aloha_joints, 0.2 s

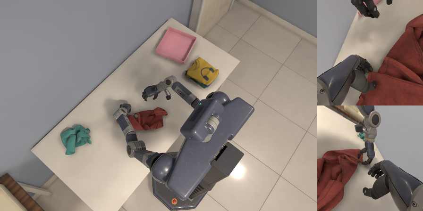R joints 46 21 -45 79 53 -69 -60, 513 -178 122, 9 11 -99, 62 77 14, 43, tips 15 18 125, 21 76 126, 4 76 125, -12 77 121, -28 79 109. L joints -9 48 -35 22 56 -42 -54, 589 -17 18, -4 5 -100, -52 85 7, 33, tips 15 -21 124, 21 -69 126, 4 -70 125, -13 -71 121, -28 -73 109. Torso joints 711. Base. Camera -15 397 1747, 25 -32 -91, -76 -65 2
[-0.149, 0.829, -0.603, 0.381, 0.983, -0.741, -0.945, 0.35, 0.015, -0.021, 0.124, 0.021, -0.069, 0.126, 0.004, -0.070, 0.125, -0.013, -0.071, 0.121, -0.028, -0.073, 0.109, 0.809, 0.374, -0.779, 1.386, 0.919, -1.202, -1.042, 0.45, 0.015, 0.018, 0.125, 0.021, 0.076, 0.126, 0.004, 0.076, 0.125, -0.012, 0.077, 0.121, -0.028, 0.079, 0.109, 0.711, 0.000, 0.000, 0.000]

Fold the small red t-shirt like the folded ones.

[-0.151, 0.829, -0.601, 0.377, 0.986, -0.738, -0.950, 0.26, 0.015, -0.025, 0.124, 0.021, -0.063, 0.126, 0.004, -0.065, 0.125, -0.013, -0.066, 0.121, -0.028, -0.068, 0.109, 0.808, 0.375, -0.779, 1.384, 0.920, -1.201, -1.042, 0.46, 0.015, 0.018, 0.125, 0.021, 0.076, 0.126, 0.004, 0.076, 0.125, -0.012, 0.077, 0.121, -0.028, 0.079, 0.109, 0.711, 0.000, 0.000, 0.000]
